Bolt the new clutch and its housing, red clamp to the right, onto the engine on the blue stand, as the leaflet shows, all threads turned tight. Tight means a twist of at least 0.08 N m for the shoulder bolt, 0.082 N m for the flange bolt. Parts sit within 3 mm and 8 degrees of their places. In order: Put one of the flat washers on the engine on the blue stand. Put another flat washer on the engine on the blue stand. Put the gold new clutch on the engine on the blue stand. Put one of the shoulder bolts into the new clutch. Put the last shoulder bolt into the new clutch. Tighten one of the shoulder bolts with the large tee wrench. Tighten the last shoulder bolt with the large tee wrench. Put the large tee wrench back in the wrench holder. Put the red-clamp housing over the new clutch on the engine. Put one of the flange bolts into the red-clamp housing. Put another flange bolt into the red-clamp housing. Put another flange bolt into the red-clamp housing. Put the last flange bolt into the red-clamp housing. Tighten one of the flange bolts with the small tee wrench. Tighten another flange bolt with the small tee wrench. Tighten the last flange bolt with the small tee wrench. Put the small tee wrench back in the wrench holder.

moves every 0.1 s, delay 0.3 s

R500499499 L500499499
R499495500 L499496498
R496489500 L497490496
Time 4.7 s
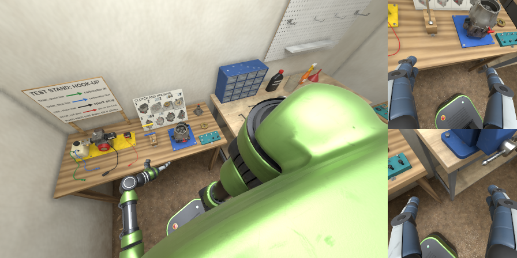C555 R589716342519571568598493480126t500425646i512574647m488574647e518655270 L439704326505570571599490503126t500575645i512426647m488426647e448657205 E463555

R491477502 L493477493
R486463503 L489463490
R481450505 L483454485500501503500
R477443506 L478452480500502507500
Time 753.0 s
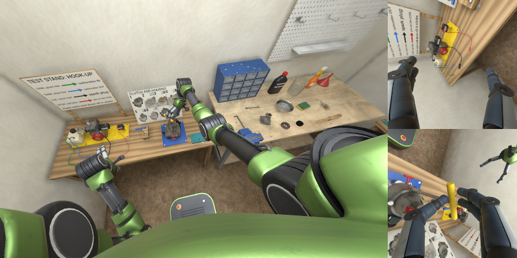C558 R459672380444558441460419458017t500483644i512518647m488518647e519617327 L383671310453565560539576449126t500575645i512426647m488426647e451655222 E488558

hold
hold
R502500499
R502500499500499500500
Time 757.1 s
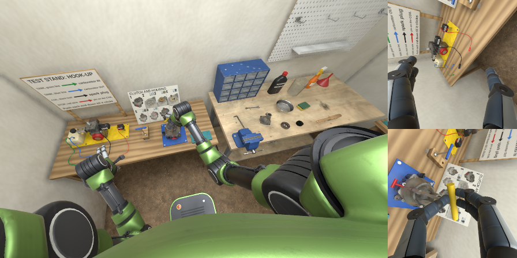C558 R454673378437559550453419536008t500488644i512512646m488513646e529648289 L383671311453565560539576449126t500575645i512426647m488426647e451655223 E488558

R493500503500550500500
R494500504500550500500
R495499504500550500500t500525487m500479490
R496499505501549500500
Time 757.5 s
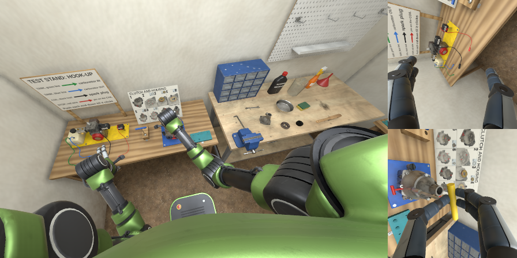C558 R453673380476559577481419556008t500488644i512512646m488513646e523647286 L383671311453565560539576449126t500575645i512426647m488426647e451655223 E488558

R497499505501548500500
R498499506501545501500
R500499505500541501500
R501499504500534501500
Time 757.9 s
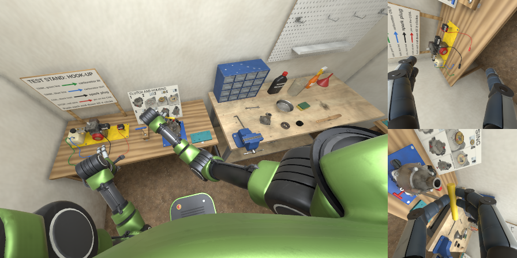C558 R452673382522558578514419556008t500488644i512512646m488513646e509640292 L383671311453565560539576449126t500575645i512426647m488426647e451655223 E488558

R501499502500525501500
R502499501500515501500
R502499500500507501500
hold
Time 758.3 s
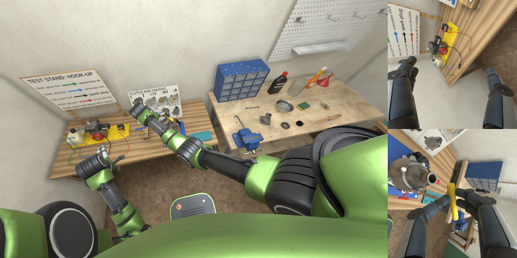C558 R452673383555558560538418543008t500488644i512512646m488513646e496626301 L383671310453565560539576449126t500575645i512426647m488426647e452655222 E488558

hold
R502499499500500500500
R501499499
hold
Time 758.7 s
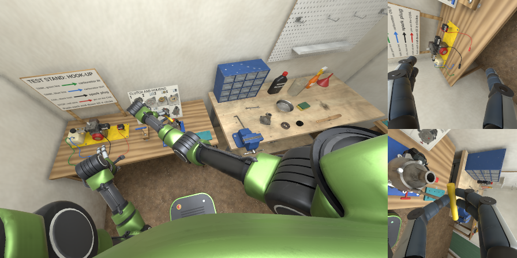C558 R452673383560558555542419540008t500488644i512512646m488513646e493620304 L383671310453565560539576449126t500575645i512426647m488426647e451655222 E488558

hold
Rt500517492i500485494m500486494
Rt500504499i500496499m500496499
Rt500499500i500501500m500501500
Rt500498500i500502500m500502500
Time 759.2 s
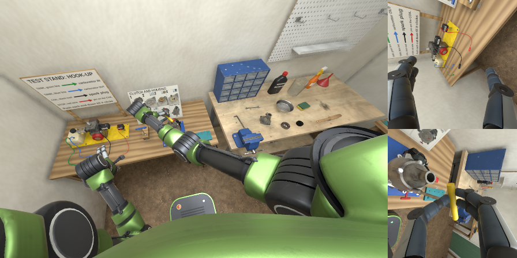C558 R452673383560558555542418540008t500487645i512512647m488513646e493620304 L383671310453565560539576449126t500575645i512426647m488426647e452655222 E488558

Rt500497500i500503500m500503500
Rt500495500i500506500m500505500
Rt500494500i500507500m500506500
Rt500495500m500504500
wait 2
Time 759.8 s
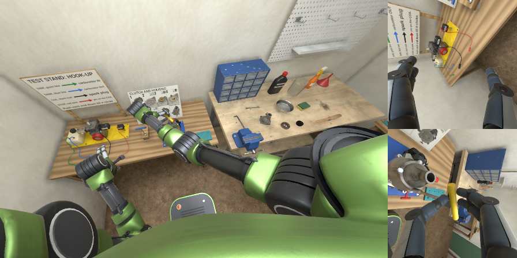C558 R452673383560558555542419540018t500482645i512517647m488517646e493620304 L383671310453565560539576449126t500575645i512426647m488426647e451655222 E488558

hold
hold
hold
R500497498
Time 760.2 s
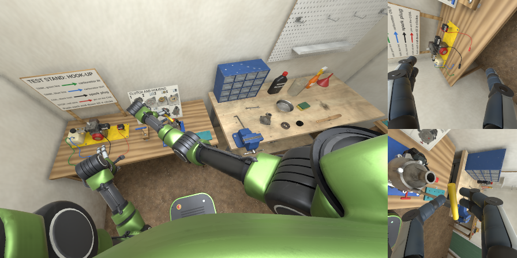C558 R452673383560558555542419540025t500479645i512521647m488520646e493620305 L383671310453565560539576449126t500575645i512426647m488426647e451655222 E488558

R498495496m500501500
R494491493
R493487492500499501500
R494479492500496501500
R498473493500492501500
R502470494500487500500
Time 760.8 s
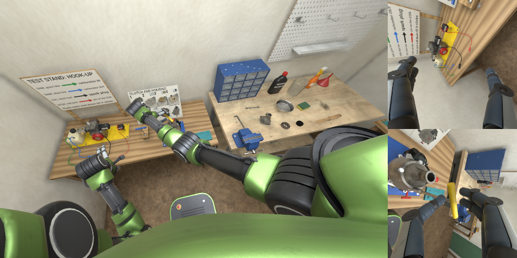C558 R451672382560558555542419540026t500478645i512522647m488521646e492620304 L383671310453565560539576449126t500575645i512426647m488426647e451655222 E488558

R505473493500479500500
R508481491500466500500
R511491489500454500500
R515497488500444500500
